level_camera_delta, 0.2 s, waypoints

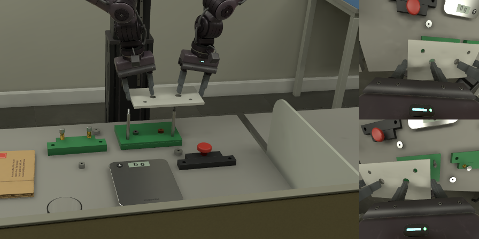R -69 758 1630, 18 98 5, -95 19 -25, 61. L 84 757 1670, -18 98 -5, -95 -19 -25, 61. Base. Camera 917, 3 46 89, 100 -7 0

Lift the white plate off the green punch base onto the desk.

R550498516500500498499 L539498514499500502499 B500500500
